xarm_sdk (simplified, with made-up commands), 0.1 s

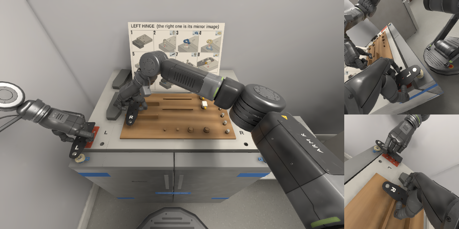R 505 160 48, -1 0 -100, 0 100 0, 30, tips 16 16 107, 16 78 108, 6 44 74, -10 41 66, -21 39 59. L 377 323 27, 0 0 -100, 0 100 0, 25, tips 17 -19 107, 16 -75 108, 7 -45 62, -10 -43 56, -22 -42 51. Base. Head 0 43. Camera 131 4 463, 65 0 -76, 0 -100 0
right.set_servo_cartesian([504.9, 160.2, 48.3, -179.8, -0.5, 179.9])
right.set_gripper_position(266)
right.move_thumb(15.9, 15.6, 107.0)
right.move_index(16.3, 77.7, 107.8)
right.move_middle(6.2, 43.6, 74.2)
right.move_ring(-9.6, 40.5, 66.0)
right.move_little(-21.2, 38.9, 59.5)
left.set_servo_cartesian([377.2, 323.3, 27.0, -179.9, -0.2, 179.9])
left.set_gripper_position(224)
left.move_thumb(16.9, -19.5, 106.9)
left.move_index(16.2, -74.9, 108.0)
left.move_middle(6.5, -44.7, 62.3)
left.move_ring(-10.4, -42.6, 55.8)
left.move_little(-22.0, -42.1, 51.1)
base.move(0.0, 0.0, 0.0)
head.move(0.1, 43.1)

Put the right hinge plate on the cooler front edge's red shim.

right.set_servo_cartesian([507.4, 168.0, 41.4, -179.9, -0.2, 179.8])
right.set_gripper_position(268)
right.move_thumb(15.8, 15.0, 107.6)
right.move_index(16.3, 77.8, 107.8)
right.move_middle(6.3, 43.6, 74.4)
right.move_ring(-9.6, 40.6, 66.2)
right.move_little(-21.0, 38.8, 59.4)
left.set_servo_cartesian([377.1, 323.1, 27.8, -179.8, -0.2, 179.9])
left.set_gripper_position(93)
left.move_thumb(16.9, -28.8, 103.8)
left.move_index(17.5, -64.6, 104.6)
left.move_middle(6.5, -44.8, 62.2)
left.move_ring(-10.6, -42.8, 55.4)
left.move_little(-21.6, -42.1, 51.1)
